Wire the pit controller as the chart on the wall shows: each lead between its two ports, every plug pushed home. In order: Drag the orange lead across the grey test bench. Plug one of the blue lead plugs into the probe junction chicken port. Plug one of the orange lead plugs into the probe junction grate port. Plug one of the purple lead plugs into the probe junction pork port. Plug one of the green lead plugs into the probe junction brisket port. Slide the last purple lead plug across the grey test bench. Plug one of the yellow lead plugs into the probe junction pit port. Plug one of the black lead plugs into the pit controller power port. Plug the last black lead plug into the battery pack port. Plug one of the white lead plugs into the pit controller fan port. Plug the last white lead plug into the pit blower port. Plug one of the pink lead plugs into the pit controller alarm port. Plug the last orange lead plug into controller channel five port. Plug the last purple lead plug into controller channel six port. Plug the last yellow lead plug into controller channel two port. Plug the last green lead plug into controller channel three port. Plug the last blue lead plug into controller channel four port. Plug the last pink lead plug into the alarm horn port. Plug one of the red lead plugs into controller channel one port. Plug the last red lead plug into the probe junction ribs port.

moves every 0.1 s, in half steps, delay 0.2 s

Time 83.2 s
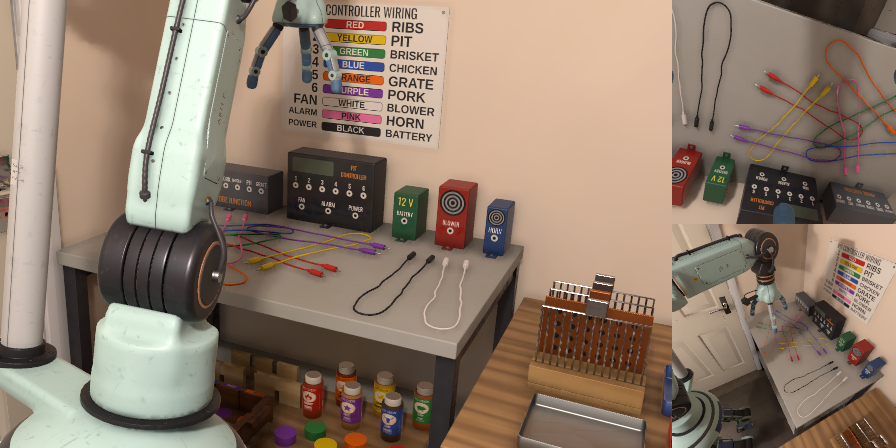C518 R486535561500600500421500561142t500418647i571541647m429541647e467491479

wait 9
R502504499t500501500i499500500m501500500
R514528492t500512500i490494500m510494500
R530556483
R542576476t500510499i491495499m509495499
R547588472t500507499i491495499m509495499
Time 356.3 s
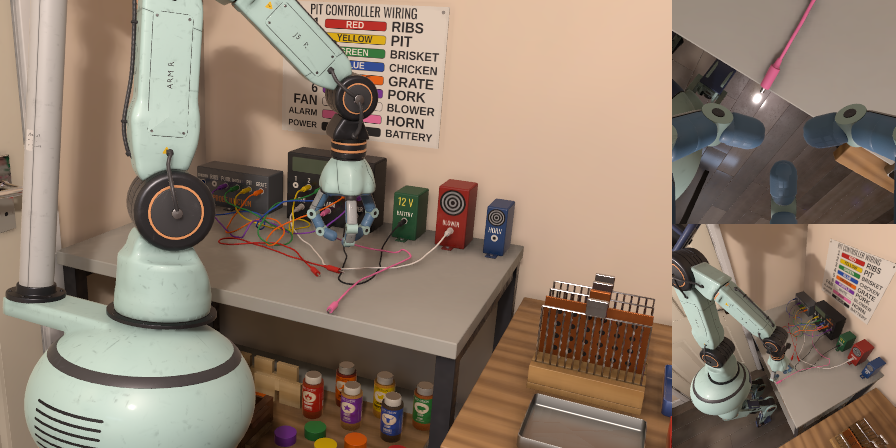C518 R508602543500600500594500465027t500478633i519511633m482510633e443486523

hold
hold
hold
hold
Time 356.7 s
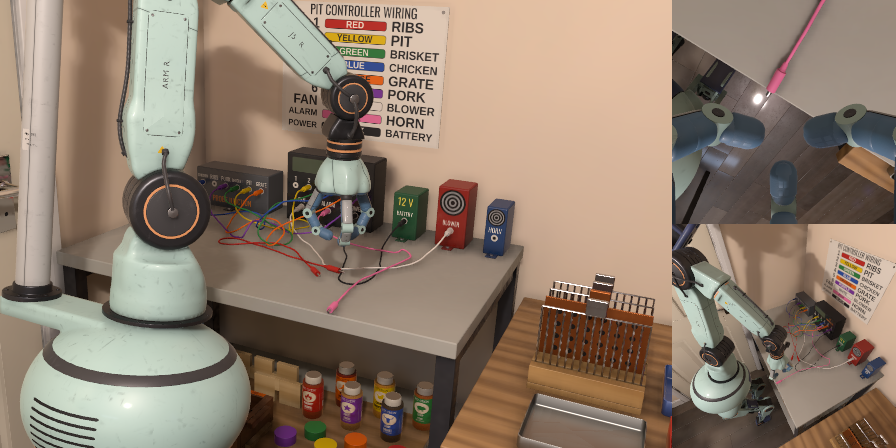C518 R507602544500600500594500465027t500478633i519511633m482510633e441486524

R498532501
R497566500
R497588500
R498596501
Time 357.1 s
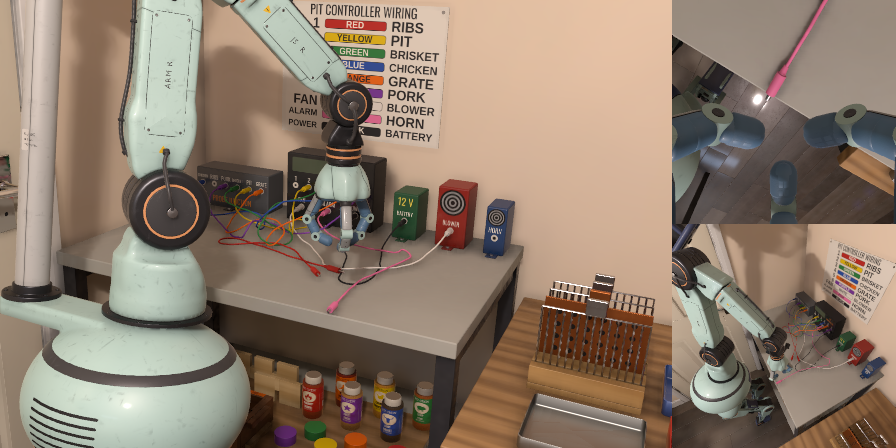C518 R506607544500600500594500465027t500478633i519511633m482510633e443486525

R500586500
R499566498
R499536498500500497500
R497512500
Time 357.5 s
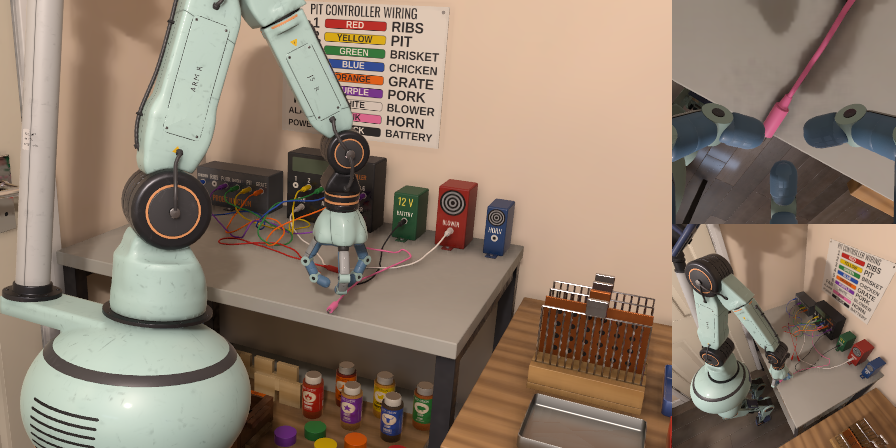C518 R506626544499600500594501465027t500478633i519511633m482510633e459490532

hold
hold
hold
hold
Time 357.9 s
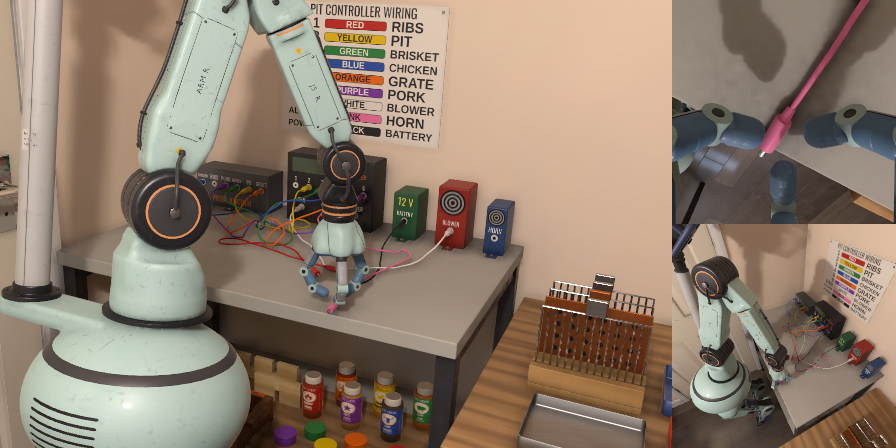C518 R506629544500600500594500465027t500478633i519511633m482510633e463491533

R502514499
R503526497500498500500
R503526500
R500518500
R500510500
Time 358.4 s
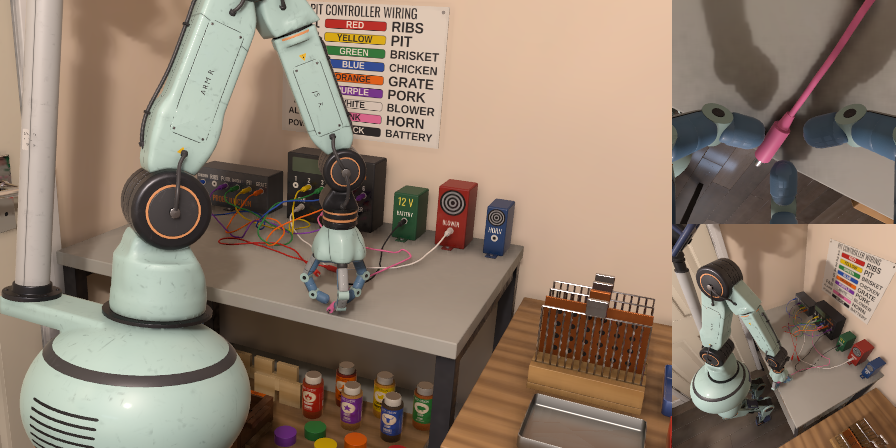C518 R506632544500600500594500466027t500478633i519511633m482510633e466492535

hold
Ri499500500
hold
Rt500505500i495498500m504498500
hold
Ri496497500m504498500
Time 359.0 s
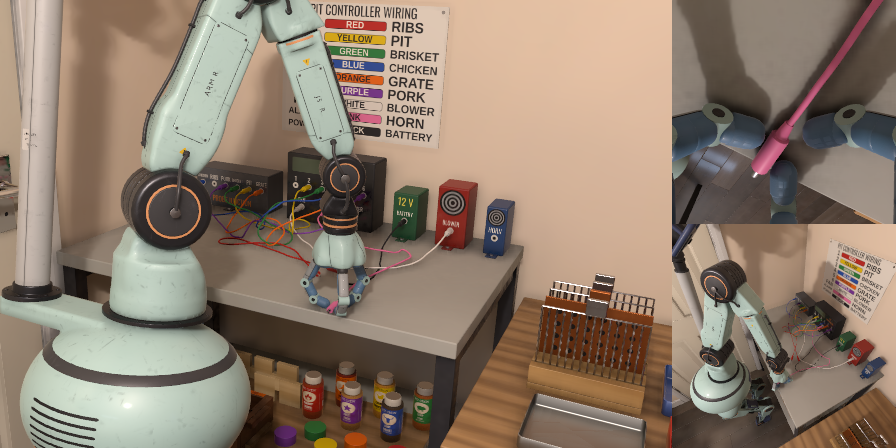C518 R506634544501600500594500466027t500478633i518511633m482510633e469493536

Rt500504500i496497500m504498500
Ri496497500m504498500
Rt500499500i496497500m500500501
Rt500501499i497498498m503498498
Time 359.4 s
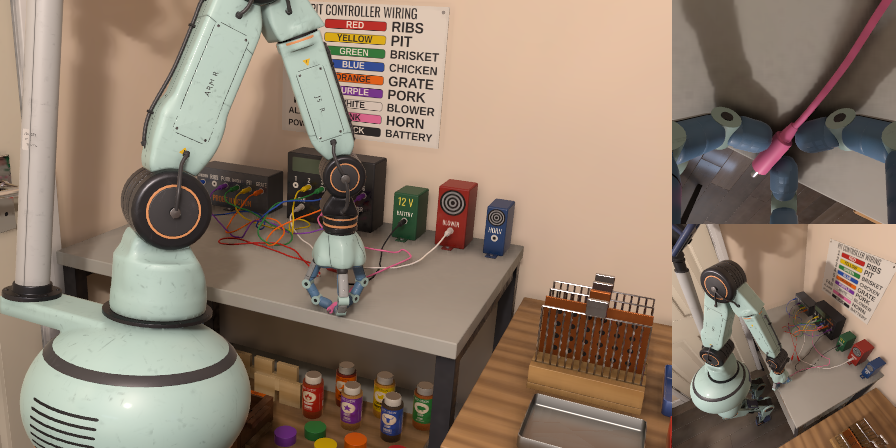C518 R506634544500600500594500466016t500483633i514508633m486508633e469493536

Rt500506496i493496494m508495494
Rt500510493i489494490m512492490
Rt500510493i490493491
Rt500511494m508492494
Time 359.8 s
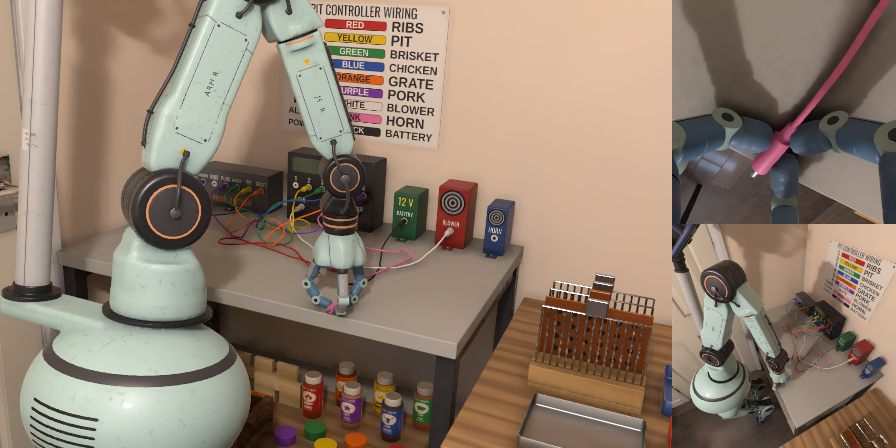C518 R506634544500600500594500466012t500484632i510506632m489507631e469493536

Rt500509495i494493496m505493496
Rt500507497i496494498m503494498
hold
Rt500508496
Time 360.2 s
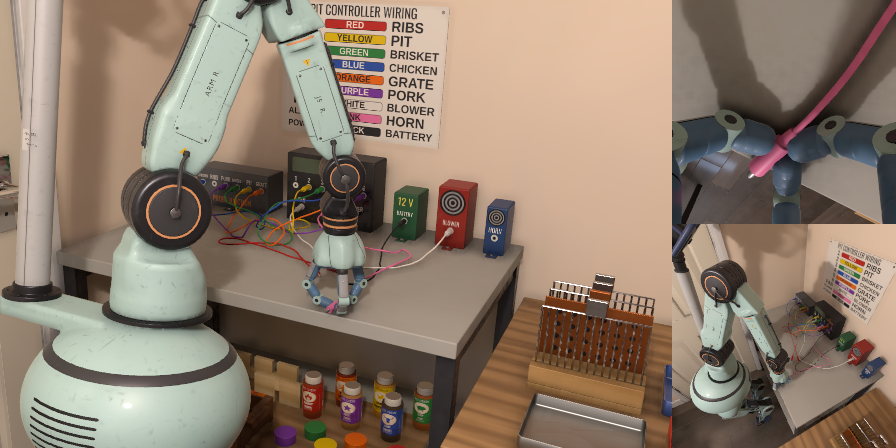C518 R506634544500600500594500466007t500485631i508506630m492507630e469493536

R500496500t500508495i496493496
R500476500
R500452500i497493496m502493497
R504424505500498500500
